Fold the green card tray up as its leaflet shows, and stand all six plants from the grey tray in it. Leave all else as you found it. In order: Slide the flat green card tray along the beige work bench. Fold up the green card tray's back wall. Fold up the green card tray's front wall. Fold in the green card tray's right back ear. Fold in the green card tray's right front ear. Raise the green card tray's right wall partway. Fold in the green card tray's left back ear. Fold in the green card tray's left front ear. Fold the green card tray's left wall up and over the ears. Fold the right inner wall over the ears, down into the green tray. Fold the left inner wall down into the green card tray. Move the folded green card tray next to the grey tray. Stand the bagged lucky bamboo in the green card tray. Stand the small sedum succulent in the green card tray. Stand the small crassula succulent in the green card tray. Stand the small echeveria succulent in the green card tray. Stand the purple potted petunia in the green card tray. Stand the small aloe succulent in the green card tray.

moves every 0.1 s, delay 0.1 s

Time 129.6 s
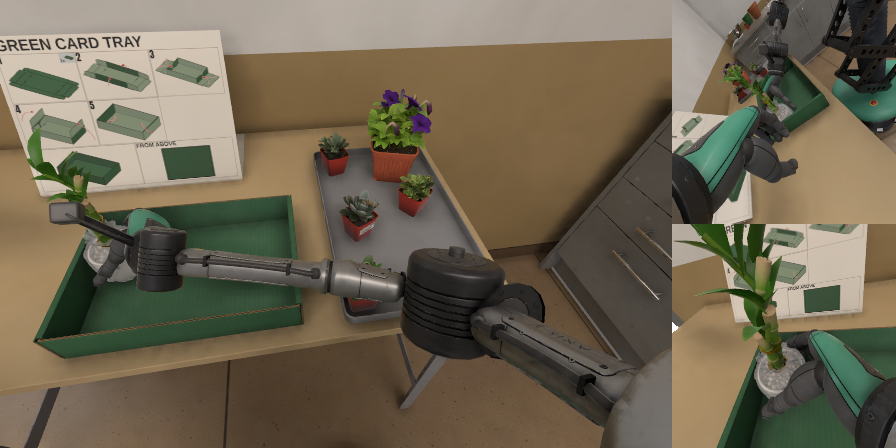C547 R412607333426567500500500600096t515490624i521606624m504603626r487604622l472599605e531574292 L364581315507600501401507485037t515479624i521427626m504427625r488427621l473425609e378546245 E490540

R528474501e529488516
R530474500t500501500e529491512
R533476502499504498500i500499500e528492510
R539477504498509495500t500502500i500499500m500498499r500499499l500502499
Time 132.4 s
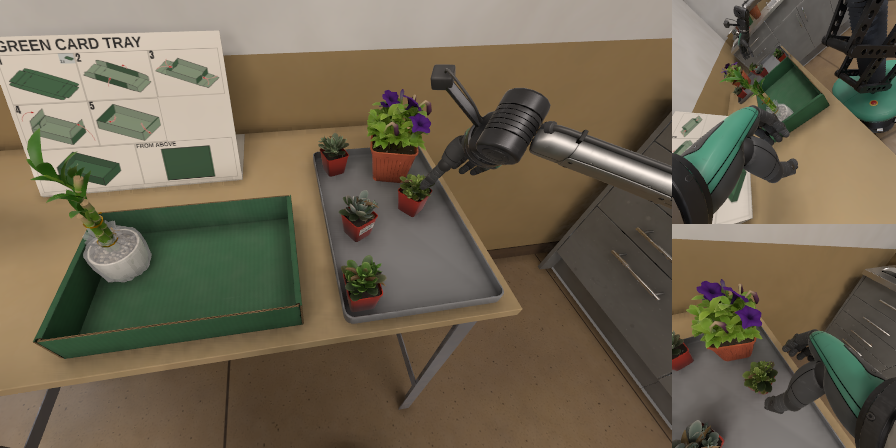C547 R550588365469591528568500573079t515500624i521595626m504594625r487595621l472596607e612550276 L364581315507600501401507485037t515479624i521427626m504427625r488427621l473425609e377546245 E490540

hold
hold
R494515505500502500500
R487531511500503500500
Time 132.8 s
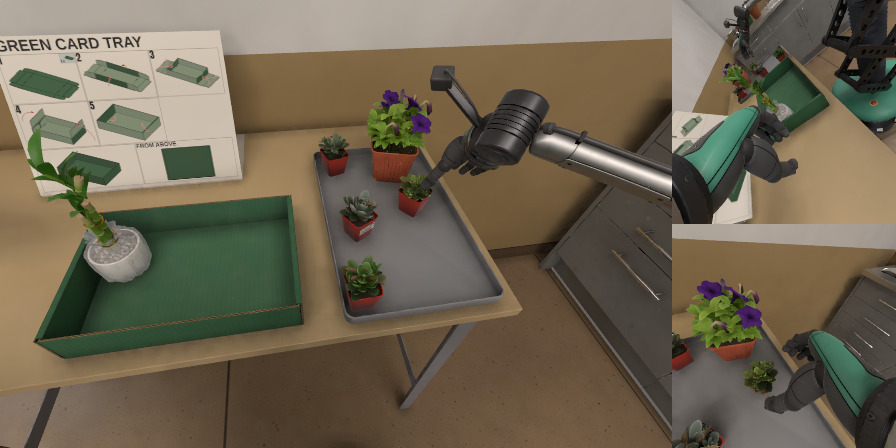C547 R550588364469591529568500573080t515500624i521595626m504594625r487595621l472596607e612550276 L364581315507600501401507485037t515479624i521427626m504427625r488427621l473425609e378546245 E490540

R485541514i500499500
R486539514t500503500i500498500m500497500r500496500l500498501
R490530510i500499500m500499500l500497501
R494518505t500508501i500497501m500498500e492506505
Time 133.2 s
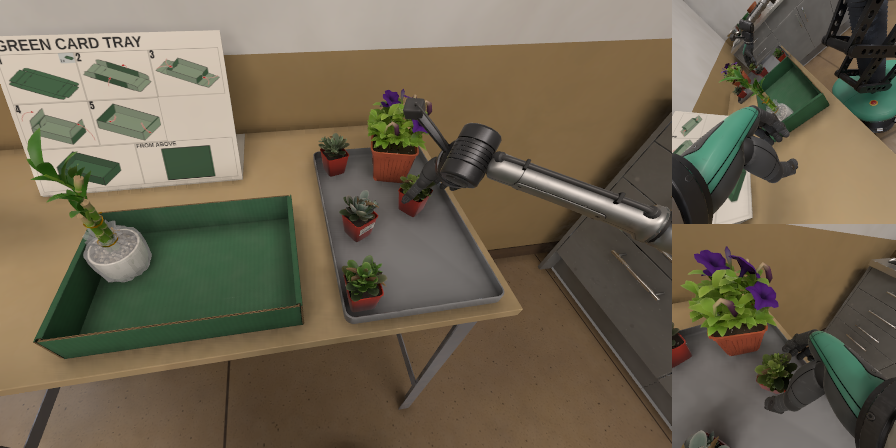C547 R544603370470591529570500572078t515500624i521594626m504594625r487594621l472595607e606558281 L364581315507600501401507485037t515479624i521427626m504427625r488427621l473425609e378546245 E490540

R497508502t500501500i500501500
Rt500506500i500497500m500498500
Rt500498499i500501499
Rt500501500i500497500m500496500r500497500l500498501
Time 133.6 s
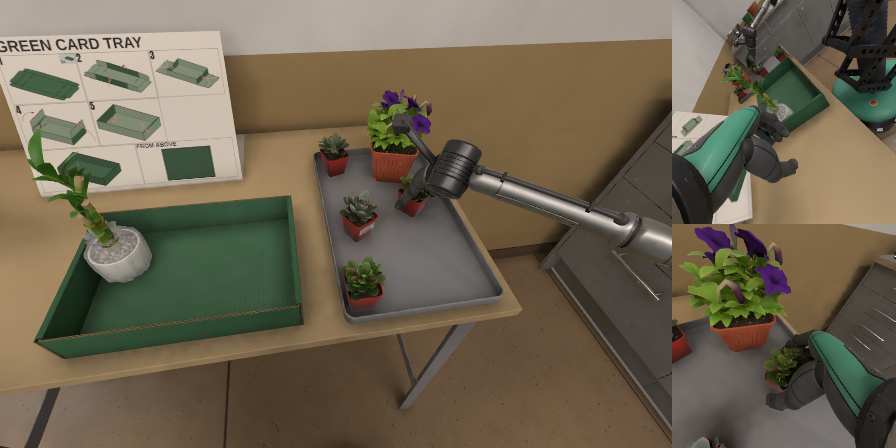C547 R542609371470591529570500572070t515506625i521592626m504591625r487591621l473593608e603560283 L364581315507600501401507485037t515479624i521427626m504427625r488427621l473425609e378546245 E490540

Rt500504500i500496500m500495500r500494500l500492501
Rm500495500l500491501
Ri500496500m500495500r500494500
Rt500504500i500496500m500495500r500495500l500495500
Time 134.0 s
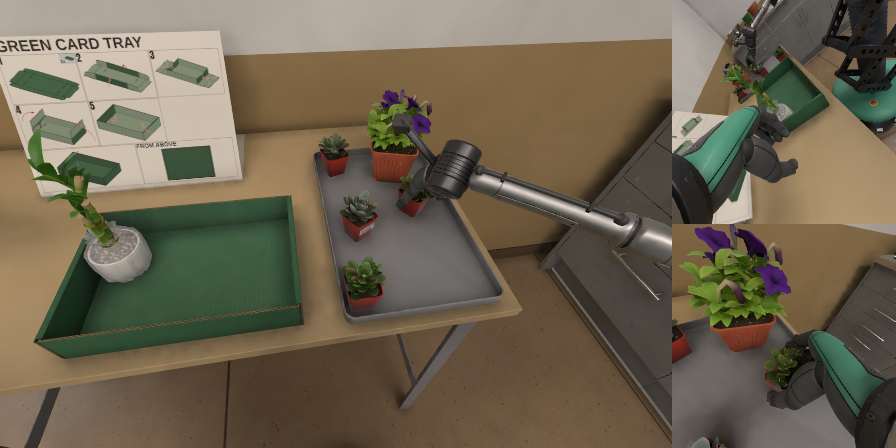C547 R542608371470591529570500572062t515509625i521588626m504586625r487585621l473584609e603560283 L364581315507600501401507485037t515479624i521427626m504427625r488427621l473425609e378546245 E490540

Rt500504500i500496500m500495500r500495500l500494500
Ri500496500m500495500r500495500l500494500
Rt500504500i500496500m500495500r500495500l500495500
Rt500504500i500495500m500495500r500495500l500495500
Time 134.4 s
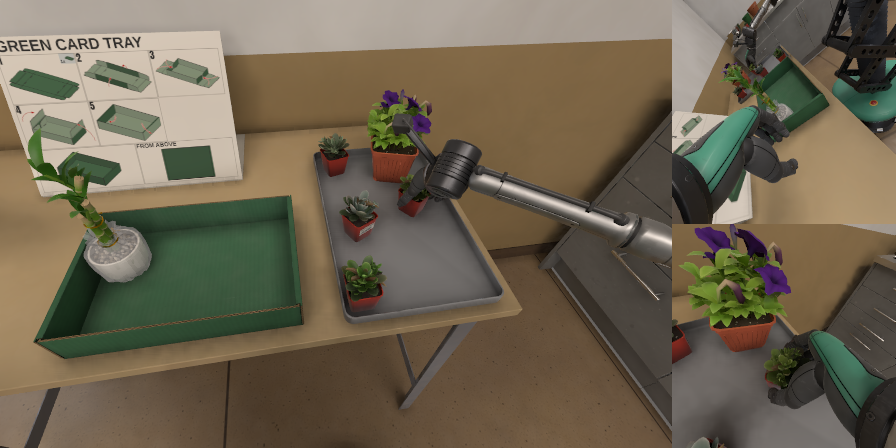C547 R542608371470591529570500572053t515513625i521583626m504580625r487579621l473578609e603560283 L364581315507600501401507485037t515479624i521427626m504427625r488427621l473425609e378546245 E490540

Rt500504500i500495500m500495500r500495500l500495500
Rt500499500i500495500m499500500r500495500l500495500
Ri500495500m500501500r500501500l500495500
Rt500502500i500499500m500499500r500501500l500501500
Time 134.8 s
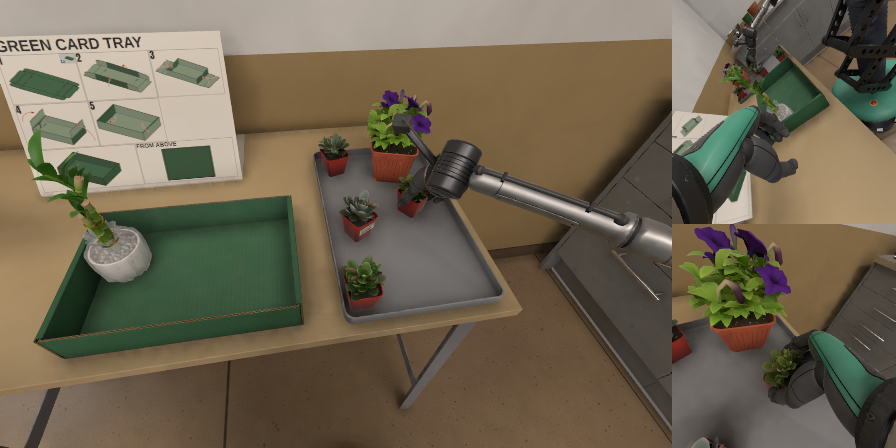C547 R542608371470591529570500572049t515513625i521578626m504577626r487575621l473572609e603560283 L364581315507600501401507485037t515479624i521427626m504427625r488427621l473425609e378546245 E490540

Rt500510499i500498499m500497499r500499500
Rt501517498i500494499m500495499r500499500
Rt501519497i500491499m500495499r500498500
Rm500494499r500498500
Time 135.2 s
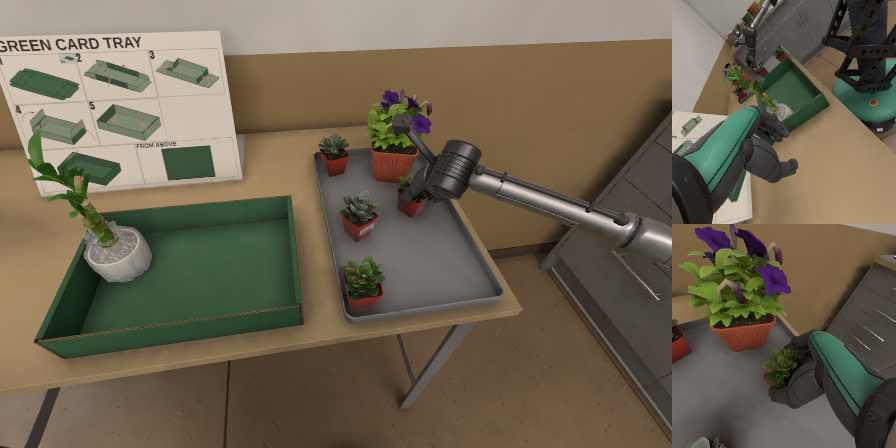C547 R542609371470591529570500572046t516516624i521578625m504577625r487576622l473573609e603560283 L364581315507600501401507485037t515479624i521427626m504427625r488427621l473425609e378546245 E490540

R500498500t500518497i500489499m500493499r500497500l500499500
R500494500i500489498
R500486500
R501477500r501497499
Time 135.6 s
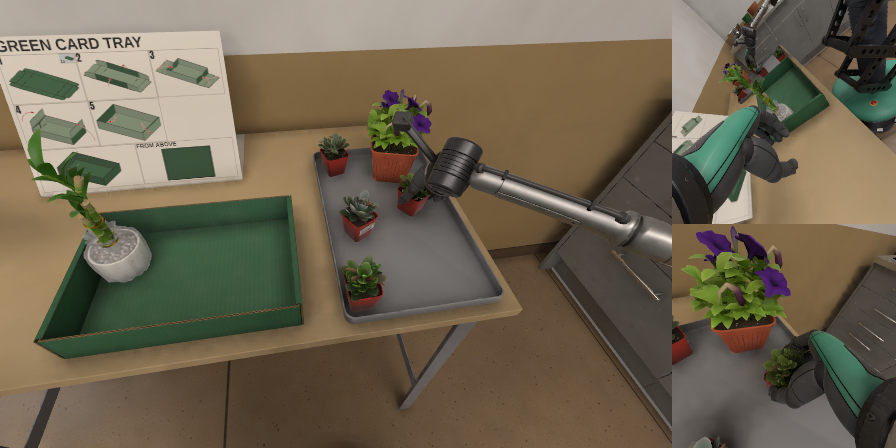C547 R542607371470591529570500572045t516516624i521577626m504576626r487575622l473572609e603560283 L364581315507600501401507485037t515479624i521427626m504427625r488427621l473425609e378546245 E490540

R501468499
R500464499
R500476500
R500491500
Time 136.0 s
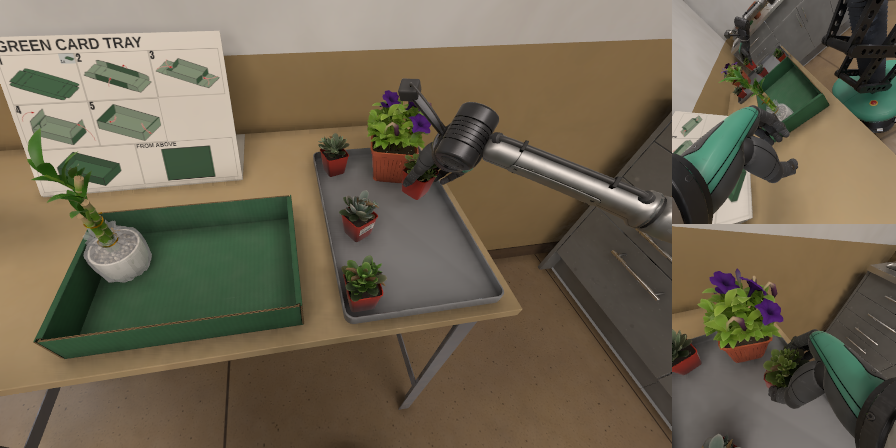C547 R542594371470591530570500571045t516516624i521577625m504576626r488575621l473572609e604557283 L364581315507600501401507485037t515479624i521427626m504427625r488427621l473425609e378546245 E490540

hold
hold
R492490492500489500500
R484481483500478500500
R481476479500473500500e517483488
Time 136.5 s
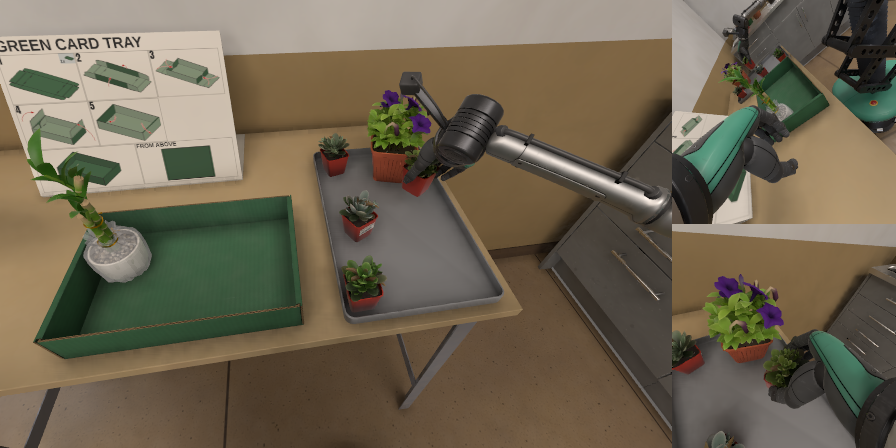C547 R541592370468591527566500575045t516516624i521577625m504576626r488575621l473572609e605555283 L364581315507600501401507485037t515479624i521427626m504427625r488427621l473425609e378546245 E490540

R481476479500472500500
R481476480500471501500
R481477481500472501500
R480478480500472501500
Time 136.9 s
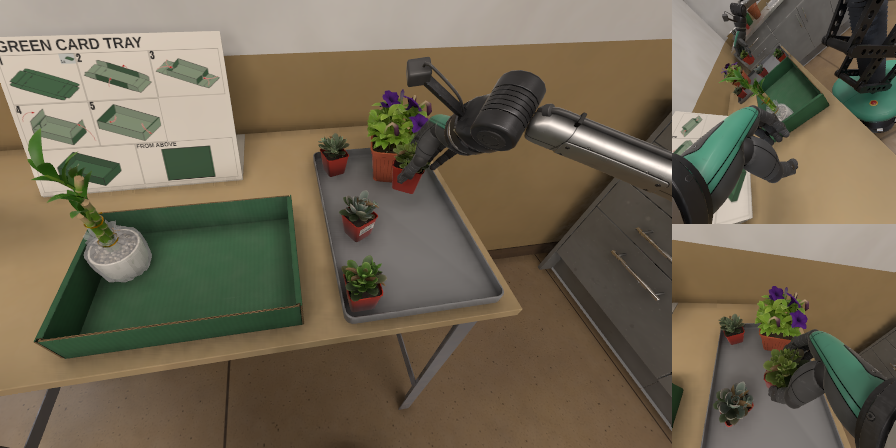C547 R532583361460591513531500595045t516516624i521577625m504576626r488575621l473572609e611549278 L364581315507600501401507485037t515479624i521427626m504427625r488427621l473425609e378546245 E490540

R479479480500472501500
R477481480500472500500
R474484479500472500500
R471488478500471501500
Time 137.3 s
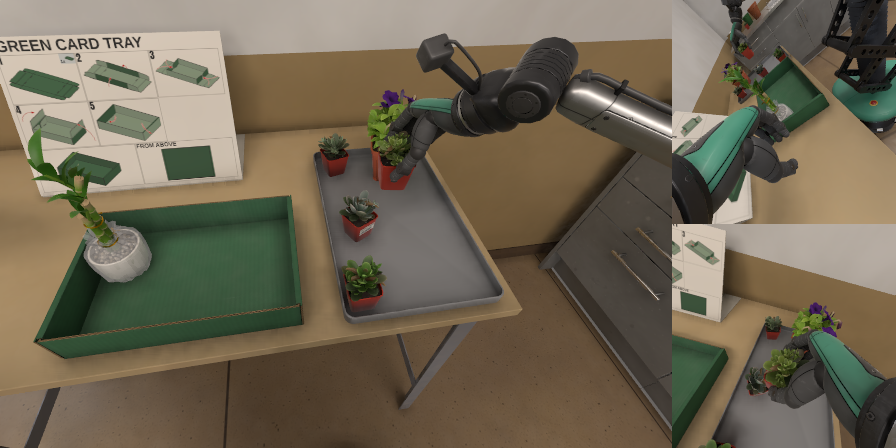C547 R525575353458591498496500600045t516516624i521577625m504576626r488575621l473572609e612546278 L364581315507600501401507485037t515479624i521427626m504427625r488427621l473425609e378546245 E490540

R468492477500472501500
R466496476499472500500e485504517
R464500475499472500500
R462505476500472501500
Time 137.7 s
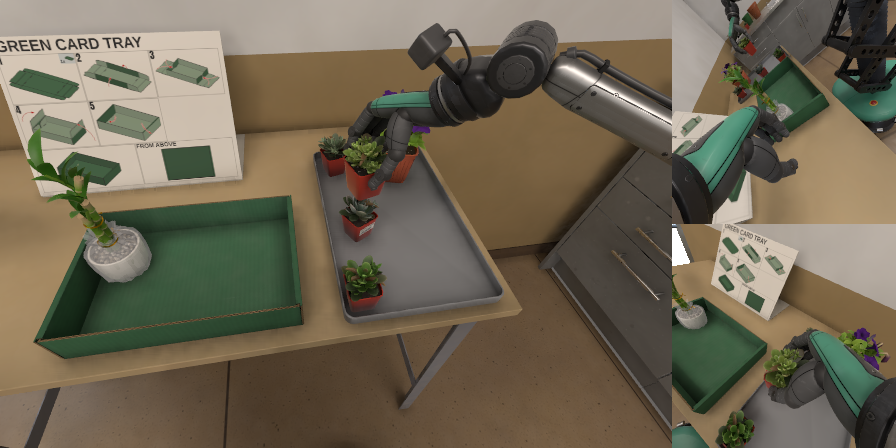C547 R510571342464591479451500587045t516516624i521577625m504576626r488575621l473572609e608548283 L364581315507600501401507485037t515479624i521427626m504427625r488427621l473425609e378546245 E490540

R461511475500472501500
R459518474500473500500
R457523473500473500500
R457527473500472500500
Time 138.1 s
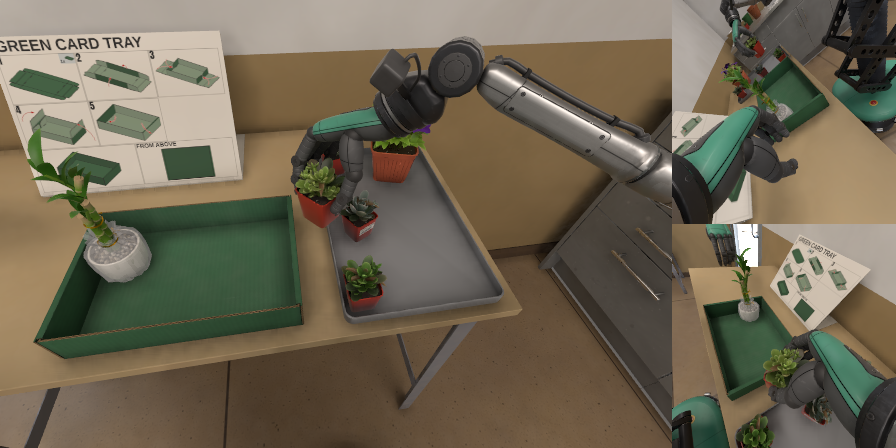C547 R494575331475591466420500560045t516516624i521577625m504576626r488575621l473572609e596553292 L364581315507600501401507485037t515479624i521427626m504427625r488427621l473425609e378546245 E490540

R457528473500472501500
R458529474500473501500e455514515
R461530476500475500500e456511512
R473530483501483500500
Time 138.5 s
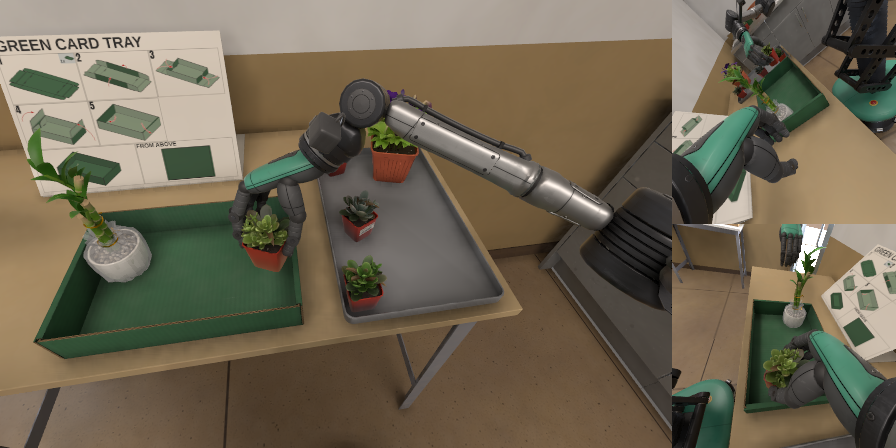C547 R476588319490590458403500523045t516516624i521577625m504576626r488575621l473572609e578561299 L364581315507600501401507485037t515479624i521427626m504427625r488427621l473425609e378546245 E490540

R486531490501492501500
R496532496500498501500
R500532499
R500524501
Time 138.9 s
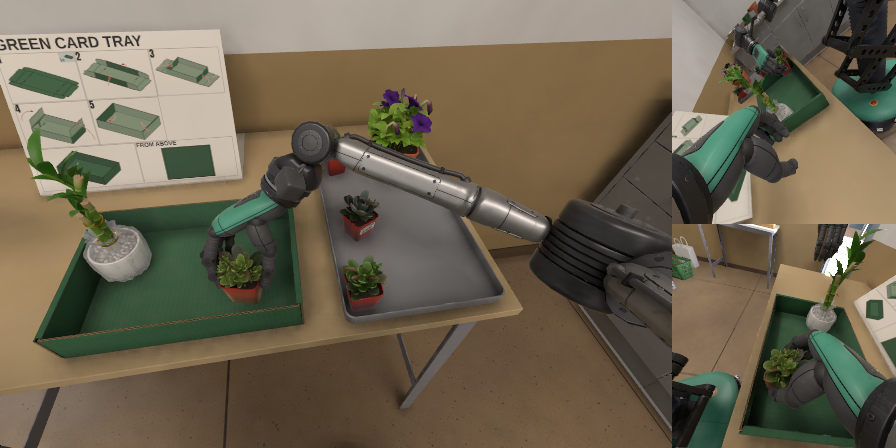C547 R468601314497590457400500506045t516516624i521577625m504576626r488575621l473572609e569566300 L364581314507600501401507485037t515479624i521427626m504427625r488427621l473425609e378546245 E490540

R500516500t500514498i500493499m501495499r500498500
R500507499t500505500i500498500m500498500r500499500
Rt500499500i500501500m500501500r500501500l500501500
Rt500499500i500501500r500501500l500502500
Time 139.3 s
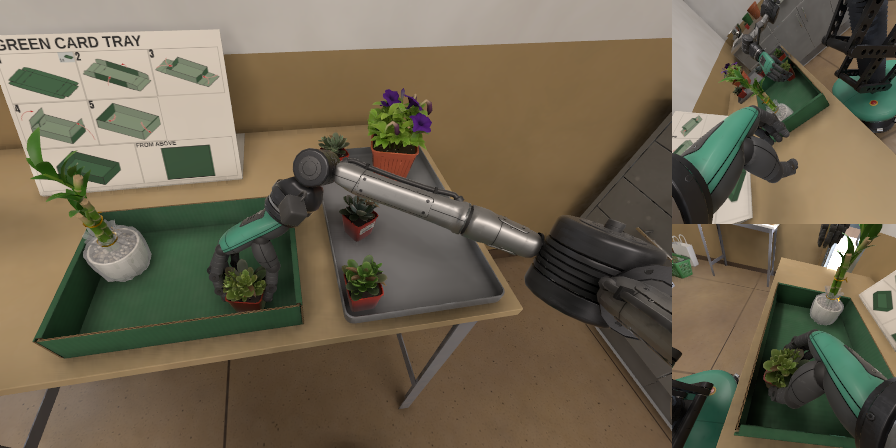C547 R468609314497590457400500506046t516516625i521577625m504576626r488576622l473572609e568569298 L364581314507600501401507485037t515479624i521427626m504427625r488427621l473425609e378546245 E490540

Rt500499500i500502500m500502500r500502500l500503500
Rt500498500i500502500m500503500r500503500l500503500
Rt500495500i500505500m500506500r500507500l500507500
R500500500t500492500i500508500m500509500r500510500l500514500
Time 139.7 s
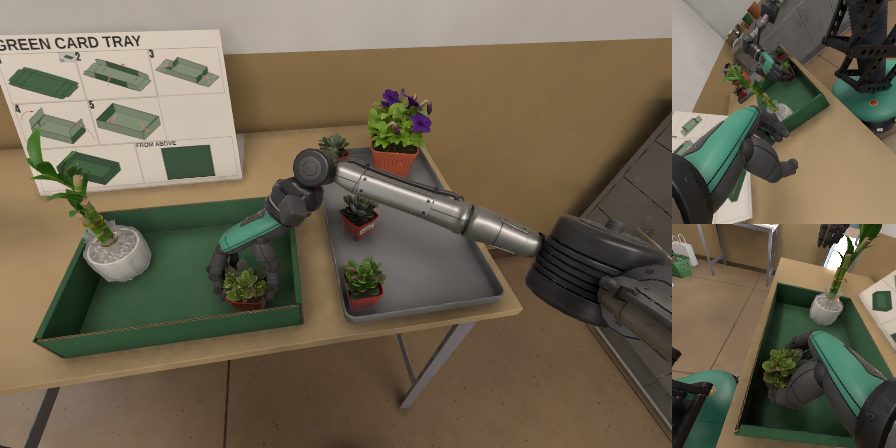C547 R468609314497590458400500507052t516513625i521580625m504579626r488578622l473576609e568569298 L364581314507600501401507485037t515479624i521427626m504427625r488427621l473425609e378546245 E490540

Rr500509500
Rr500505500
Rl500502500
hold
Rt499500500
hold
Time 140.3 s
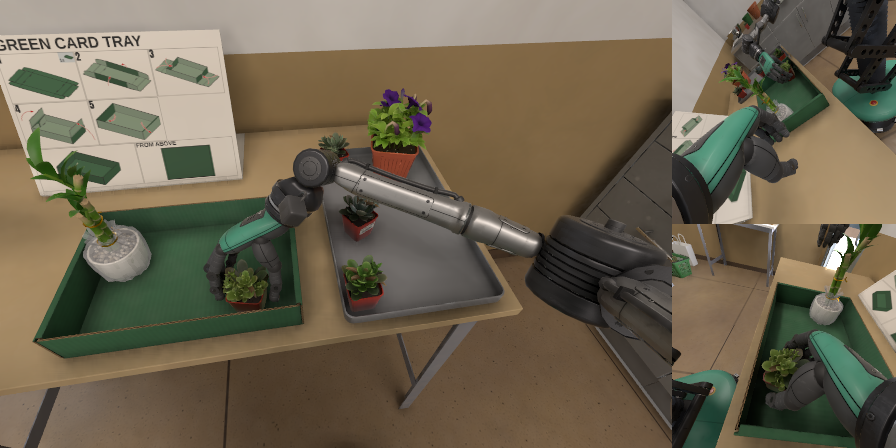C547 R468609314497590458400500507067t516505625i521587625m504587626r487588622l473590609e568569298 L364581314507600501401507485037t515479624i521427626m504427625r488427621l473425609e378546245 E490540

hold
R500485507
R501472513
R501465516
R502466515i500501500r500501500l500501500
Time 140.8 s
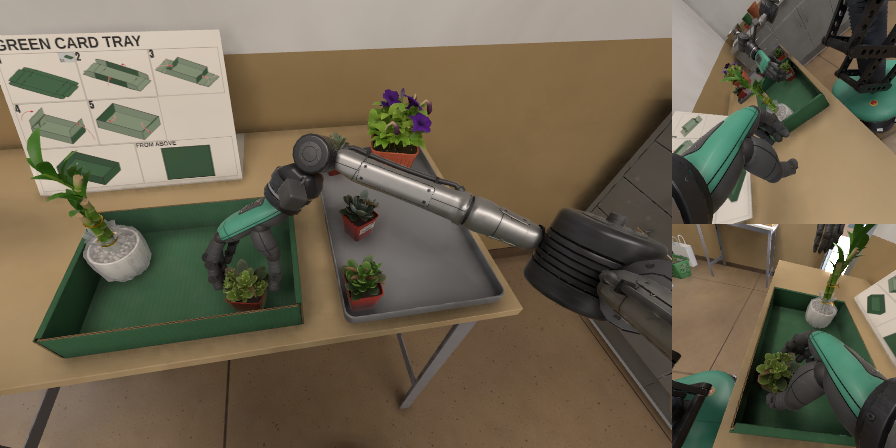C547 R468603317497591458400500507067t515505625i521587625m504587626r487588622l473590609e568567300 L364581314507600501401507485037t515479624i521427626m504427625r488427621l473425609e378546245 E490540

R506467512503499500500e501482508
R514468508506497500500t500498500i500503500m500503500r500503500l500503499e511482505
R531470499514493501500e529484499
R545473489521490502500t500497500i500503500m500504500r500503500l499503499e547487490
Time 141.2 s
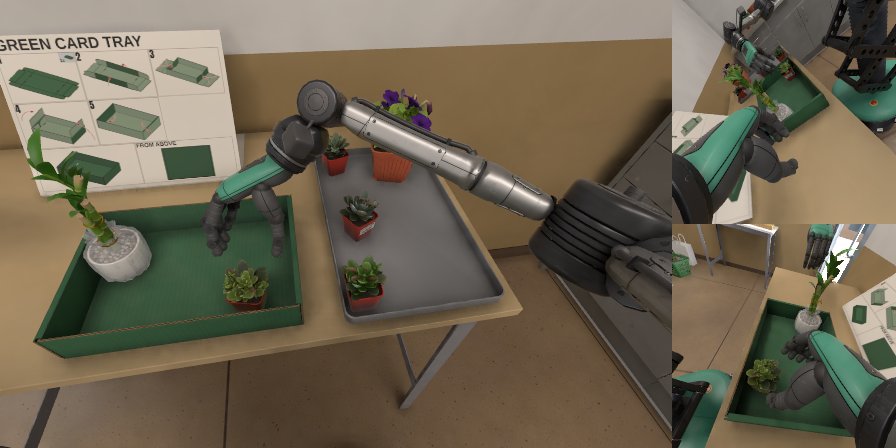C547 R471589322498592462400500505068t515505625i521589626m504588626r487589622l473590609e569560303 L364581315507600501401507485037t515479624i521427626m504427625r488427621l473425609e378546245 E490540

R554479483524489503500t500496500i500503500m500504500r500504500l499503499e557489482 L501499499
R557487481523488503500i500503500e559490474
R553500480521489502500t500497500i500503500l500502499
R548509480518491501500r500501500
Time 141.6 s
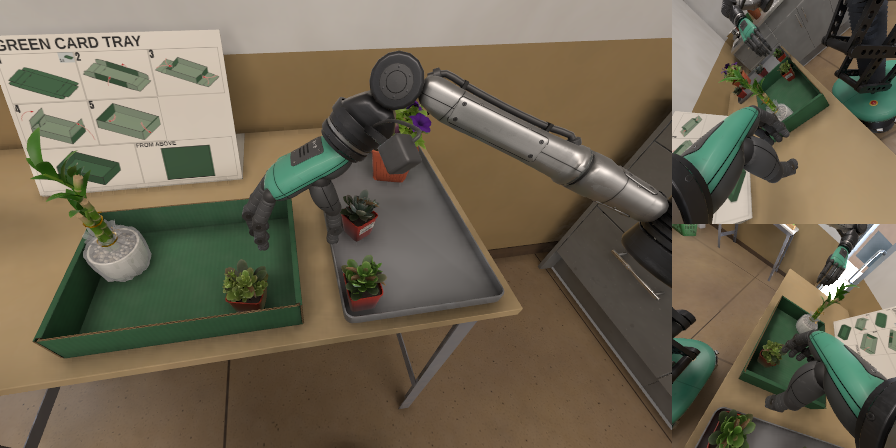C547 R492580318498600494401497489076t515501625i521592626m504593626r487594622l472594607e591555295 L364581314507600501401507485037t515479624i521427626m504427625r488427621l473425609e377546245 E490540

R544517480515492501500
R539519482513493501500l500502499
R524513488508496501500
R509505495
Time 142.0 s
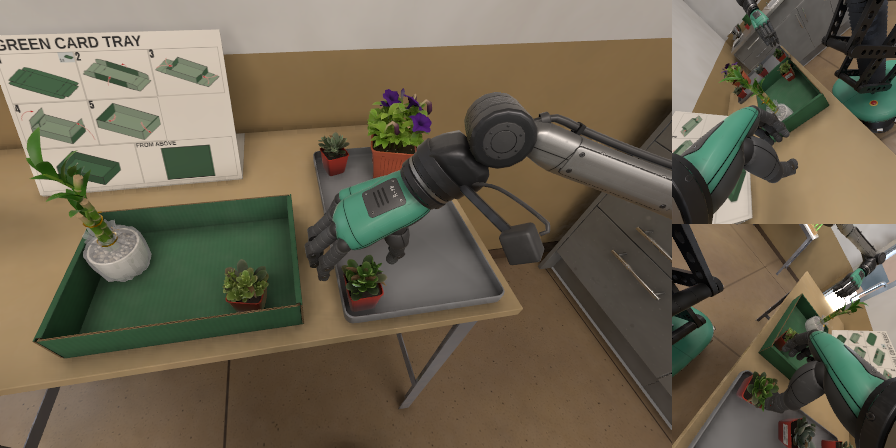C547 R509585311495599516402499478079t515500625i521594626m504593626r487594622l473593608e612550277 L364581314507600501401507485037t515479624i521427626m504427625r488427621l473425609e378546245 E490540

hold
hold
hold
R500517505500502500500
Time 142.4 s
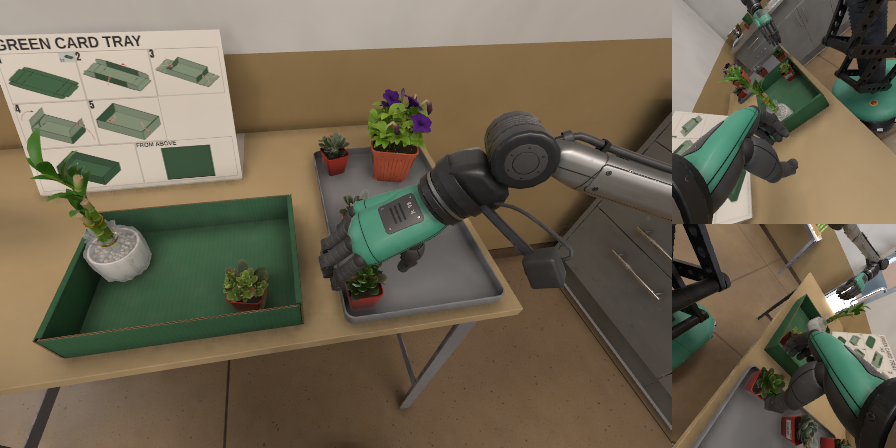C547 R513587309495598520403500476079t515499625i521594626m504593626r487594622l473593608e614549274 L364581314507600501401507485037t515479624i521427626m504427625r488427621l473425609e378546245 E490540

R499534510500503500500
R498543511500502500500
R498542510t500501500i500498500m500498500r500498500l499500500
R498532506i500499500m500500499r500497500
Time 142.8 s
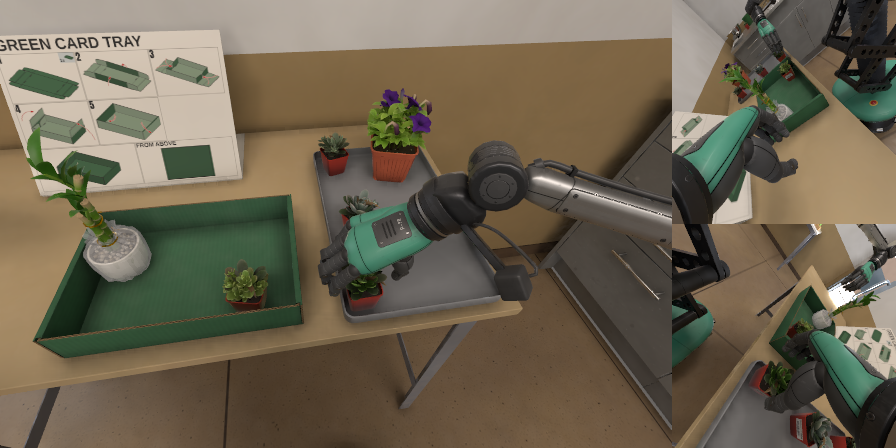C547 R513599313495598520402500478079t515499625i521594626m504593626r487594622l473593608e613553275 L364581314507600501401507485037t515479624i521427626m504427625r488427621l473425609e377546245 E490540

R499520503t501507500i500497500m500498499
R500508501t500503500
Rt500504500i500497500m500498500
Rt500499500i500499500
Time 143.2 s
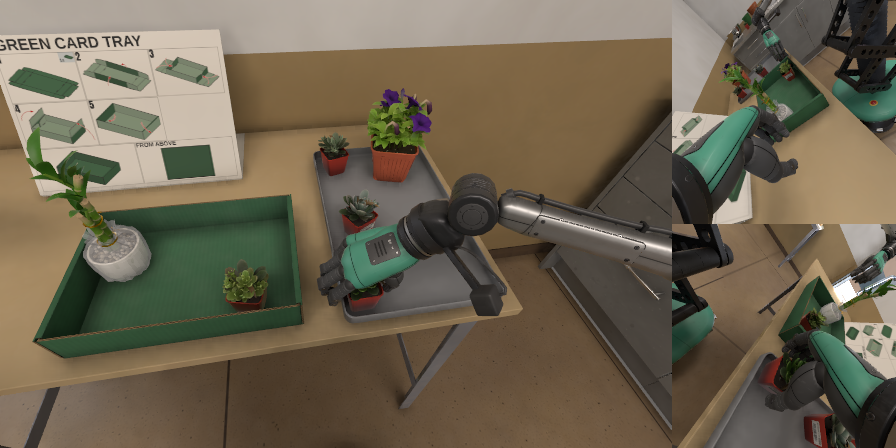C547 R512609315495598520402500478072t515504625i521592626m504592625r487592622l473590609e611557274 L364581314507600501401507485037t515479624i521427626m504427625r488427621l473425609e378546245 E490540

R500500500t500501500i500498500m500497501r500497500l500498500
Rt500503500i500496500m500495501r500495500l500495500
Rm500495500l500496500
Rt500503500i500496500m500495500r500495500l499500499
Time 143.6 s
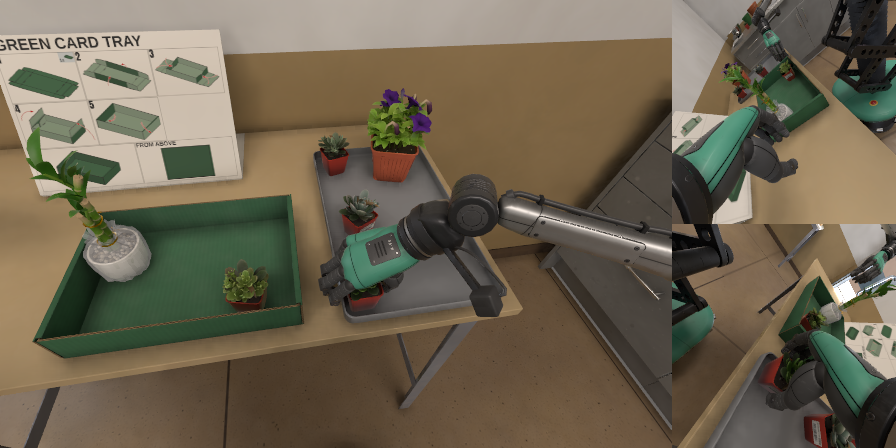C547 R512609315495598520402500478067t515506625i521588626m504587626r487588622l474584610e611557274 L364581314507600501401507485037t515479624i521427626m504427625r488427621l473425609e378546245 E490540

Rt500503500i500495500m500495500r500495500l499503498
Rt500503500m500495500r500495500l499503498
Rt500503500i500495500m500495500r500495500l499508498
Rt500503500i500495500m500495500r500495500
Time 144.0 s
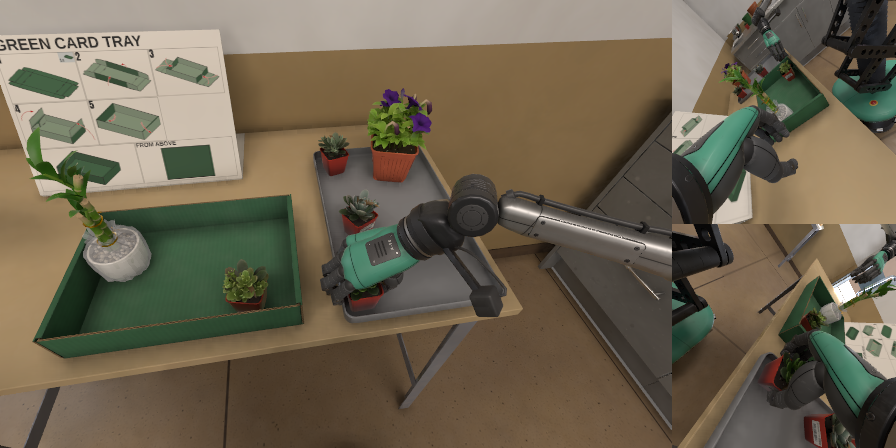C547 R512609315495598520402500478058t515509625i521583626m504581626r487582622l474582611e611557274 L364581314507600501401507485037t515479624i521427626m504427625r488427621l473425609e378546245 E490540

Rt500504500i500495500m500495500r500495500
Ri500495500m500495500r500495500
Rt500504500i500495500m500494500r500495500
Rt500504500i500495500m500494500r500495500
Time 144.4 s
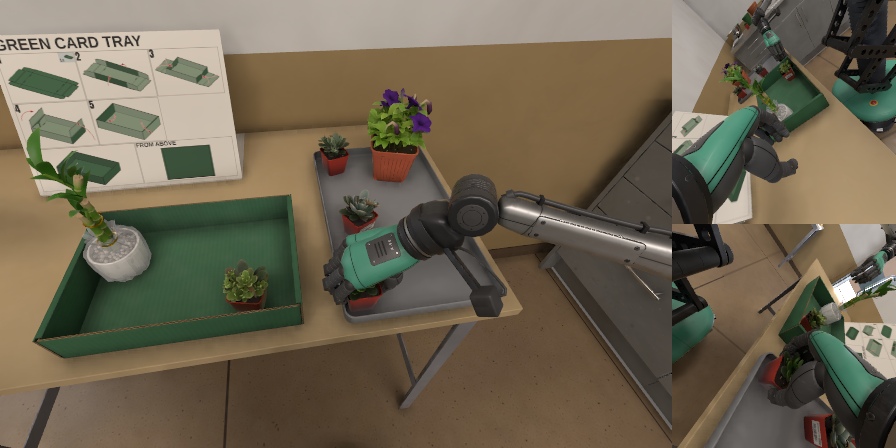C547 R512609315495598520402500478049t515512625i521577626m504576626r488576622l473590609e611557274 L364581314507600501401507485037t515479624i521427626m504427625r488427621l473425609e378546245 E490540

Rt500500499i500494500m500500499r500495500
Rt500505499i500498499m500499499r500499500
Rt500513499i500496499m500497499r500499500
Rt501520498i500494499m500495499r500498499
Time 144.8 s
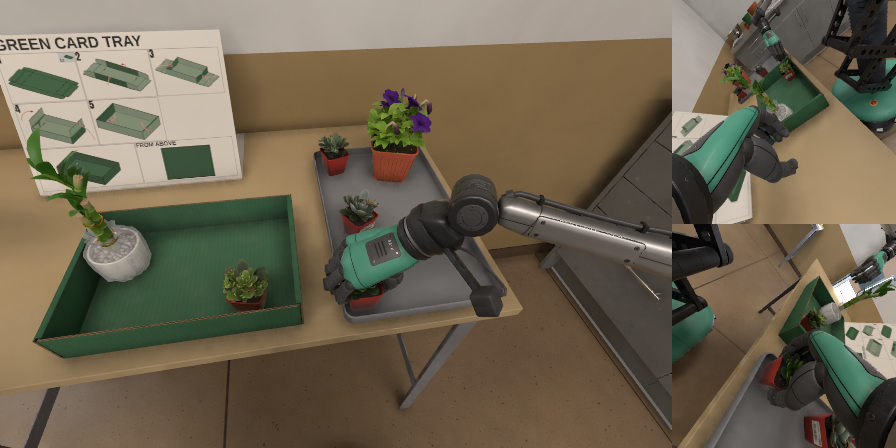C547 R512609315495598520402500478047t515511624i521574625m504574625r487573622l473590609e611557274 L364581314507600501401507485037t515479624i521427626m504427625r488427621l473425609e378546245 E490540

Ri500492499
R500497500t500518497i500490498m500493498l500499500
R500494500
R500486500
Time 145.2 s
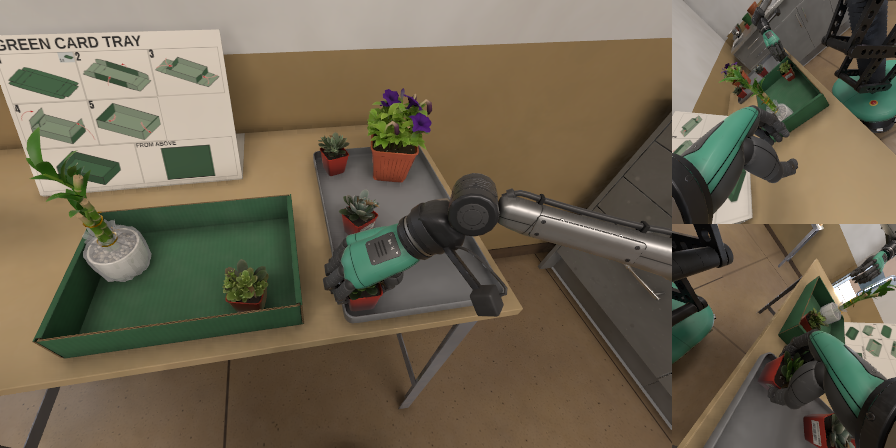C547 R512608315495598520402500478045t516514624i521574625m504574625r487574622l473589609e611557274 L364581314507600501401507485037t515479624i521427626m504427625r488427621l473425609e378546245 E490540

R500478500l500499500e502490503
R500468500
R500465500
R500476499l500498500
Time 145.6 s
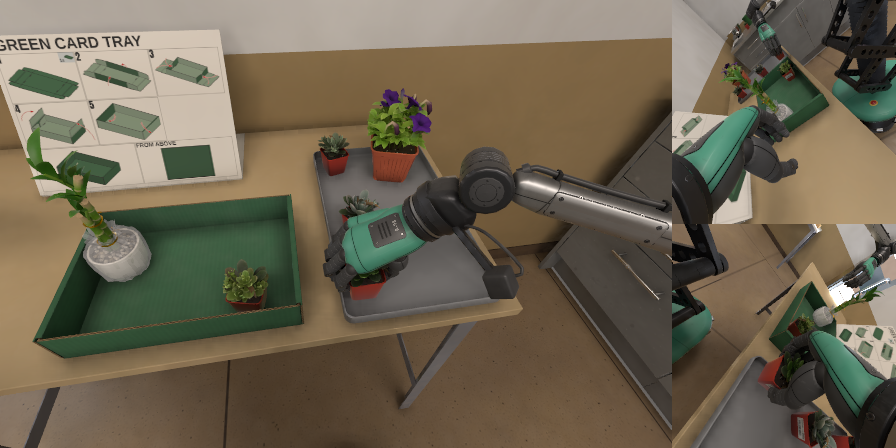C547 R512598315495598521402500478045t516514624i521574625m504574625r487574622l473588609e612554275 L364581314507600501401507485037t515479624i521427626m504427625r488427621l473425609e378546245 E490540

hold
hold
hold
R477487498t499518498l500498500
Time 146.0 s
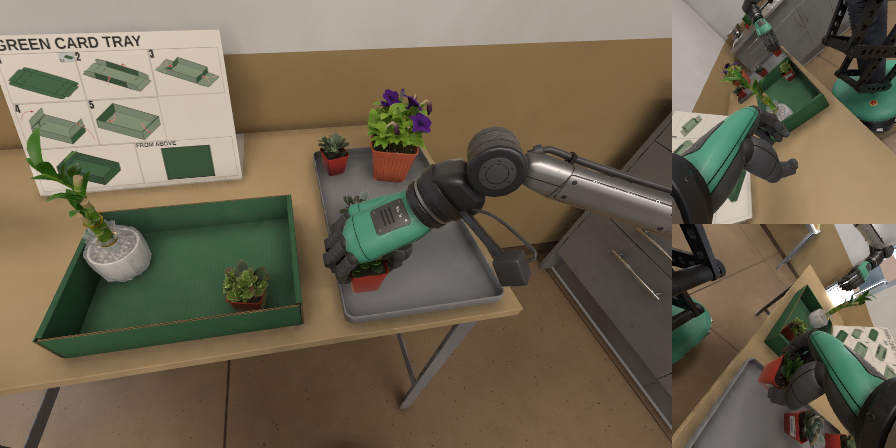C547 R512594314495598520402500479045t516514624i521574625m504574625r487574622l473586609e612552276 L364581314507600501401507485037t515479624i521427626m504427625r488427621l473425609e378546245 E490540

R453474495
R442468494500499499500
R442469493
R442472493501498500500l500498500e445498537
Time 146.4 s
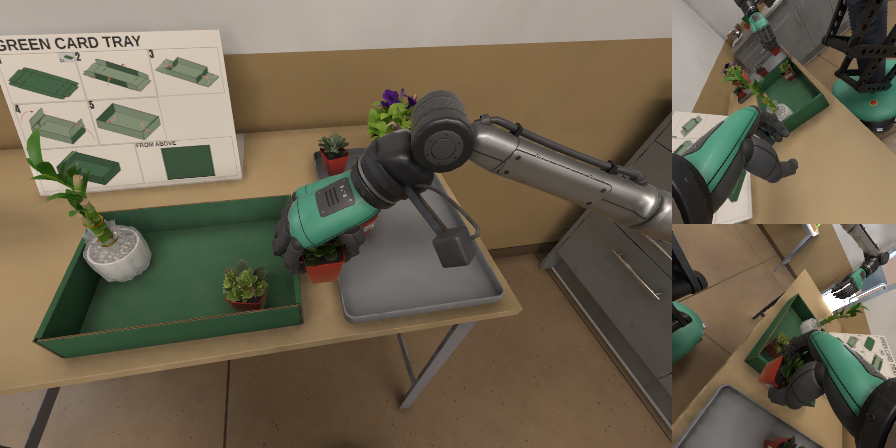C547 R493584313496598520402500478045t515513624i521574625m504573625r487574622l473584609e600556288 L364581314507600501401507485037t515479624i521427626m504427625r488427621l473425609e378546245 E490540

R442476492e444494532
R441485492500497501500e442495525
R440497493500496501500e443499518
R444511494501496501500l500499500
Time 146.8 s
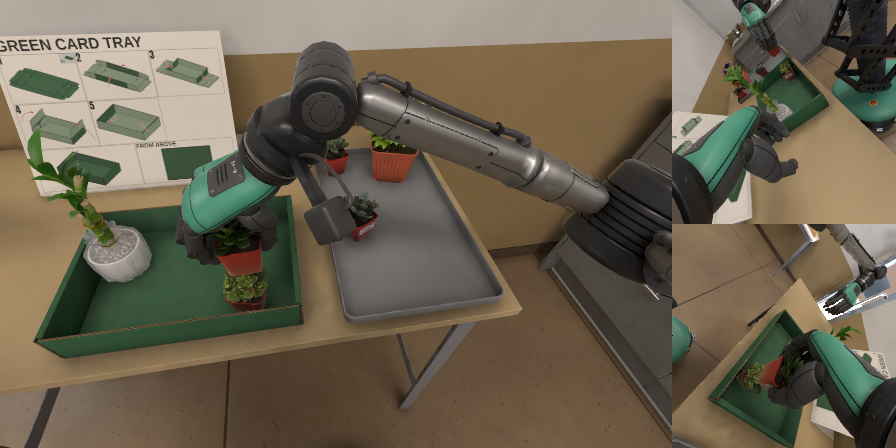C547 R468576310495598519403500474045t515513624i521574625m504573625r487574622l473583609e575555303 L364581315507600501401507485037t515479624i521427626m504427625r488427621l473425609e377546245 E490540

R451524494
R459535495500499501500
R465541496
R477542497l500498500
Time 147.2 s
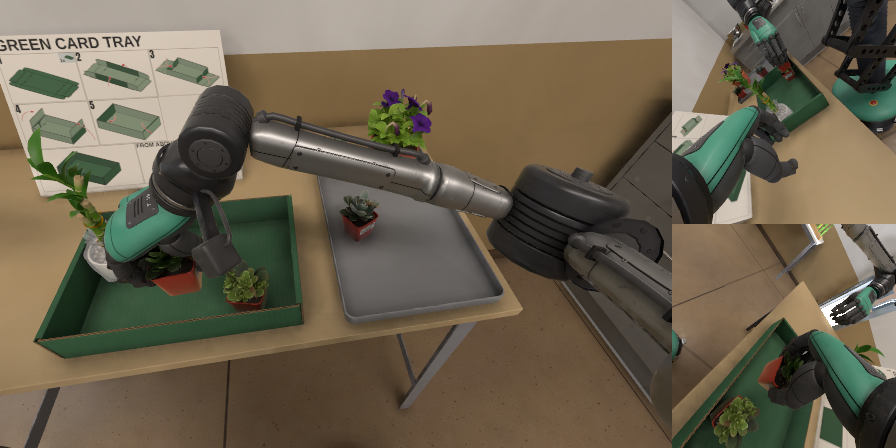C547 R448587308495598519404501471045t515513624i521574625m504573625r487574622l473582609e556558305 L364581314507600501401507485037t515479624i521427626m504427625r488427621l473425609e378546245 E490540

R488538498
R497536500
R500534500
R501526500t499518497l500498500
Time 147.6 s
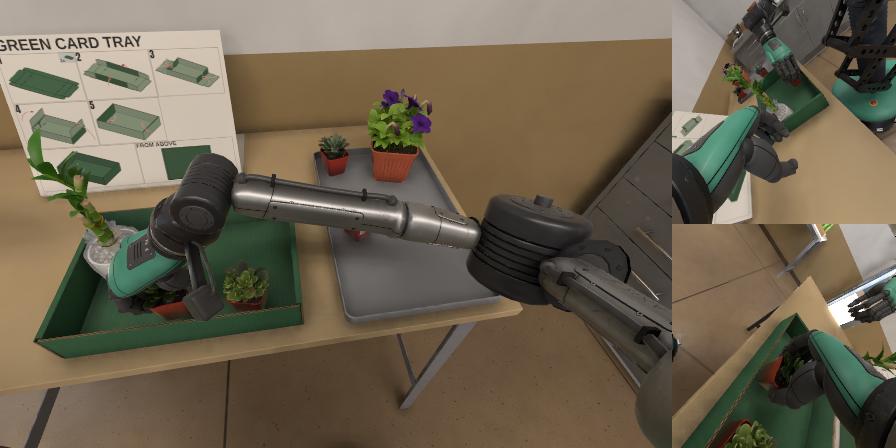C547 R443603308495598519404500471045t515513624i521574625m504573625r487574622l473580609e550565302 L364581314507600501401507485037t515479624i521427626m504427625r488427621l473425609e378546245 E490540

R501516500t499514498i500493499m501495499r500498500l500499500
R501508500t500505500i500498500m500498500r500499500
Rt500499500i500501500m500501500r500501500l500502500
Rt500499500i500501500r500501500l500503500
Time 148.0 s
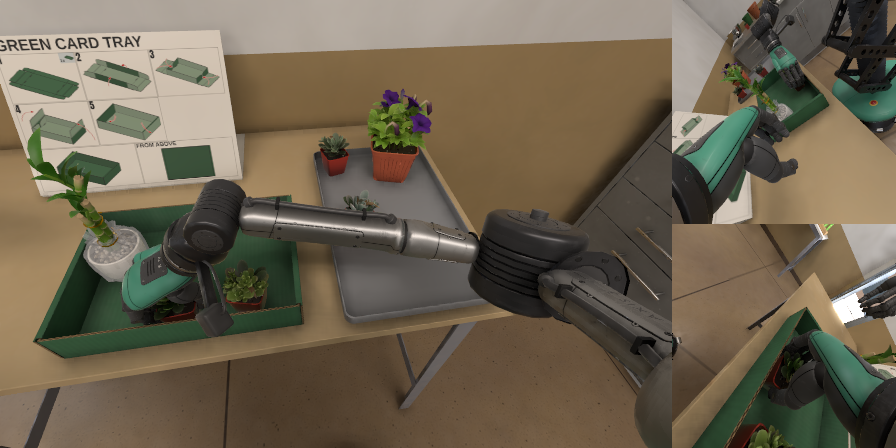C547 R443609308494598520404500471046t515513624i521574625m504574625r487574622l473579609e551568300 L364581314507600501401507485037t515479624i521427626m504427625r488427621l473425609e378546245 E490540

Rt500499500i500502500m500502500r500502500l500504500
Rt500498500i500502500m500503500r500503500l500503500
Rt500495500i500507500m500507500r500508500l501503500
Rt500492500i500511500m500512500r500512500l501506500
Rt500495500l500504500
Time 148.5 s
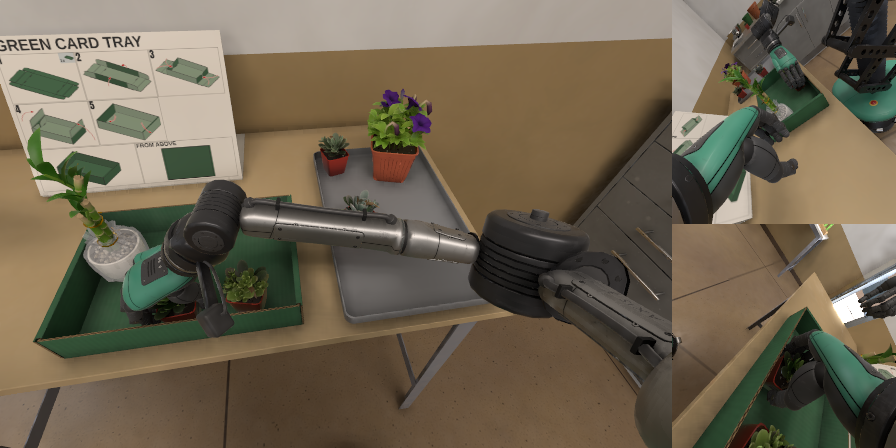C547 R443610308494598520404500471053t515510624i521578625m504578625r487578622l473584609e551568300 L364581314507600501401507485037t515479624i521427626m504427625r488427621l473425609e378546245 E490540

Rt500499500
Rl500501500
Rl500500501
hold
Rl500501500
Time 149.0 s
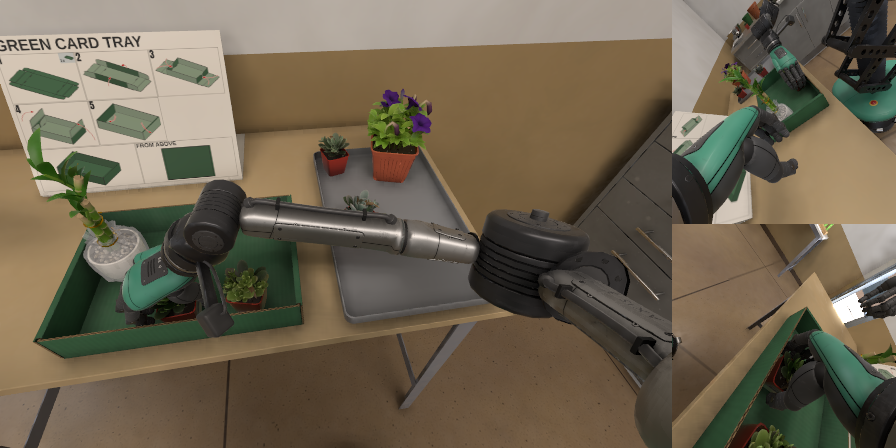C547 R443610308494598520404500471066t515506624i521587625m504588625r487588622l473589609e551568300 L364581314507600501401507485037t515479624i521427626m504427625r488427621l473425609e378546245 E490540

hold
R500497500
R501485497e501492504
R502472494e501487507
